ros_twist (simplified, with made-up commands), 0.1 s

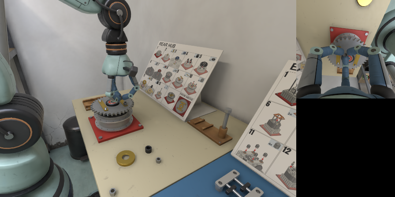R 244 -16 120, 0 -1 -100, -90 44 -1, 9, tips 0 -13 132, 10 6 132, -11 6 132. Base. Camera 66 -462 345, 49 76 -42, 84 -54 1

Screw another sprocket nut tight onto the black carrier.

twist: {linear: {x: -0.104, y: 0.185, z: -0.016}, angular: {x: -0.01, y: 0.01, z: 1.57}}
gripper: {position: 0.000}
thumb: {thumb_x: 0.000, thumb_y: 0.000, thumb_z: 0.000}
index: {index_x: 0.000, index_y: 0.000, index_z: 0.000}
middle: {middle_x: 0.000, middle_y: 0.000, middle_z: 0.000}
cmd_vel: {linear: {x: 0.000, y: 0.000}, angular: {z: 0.00}}
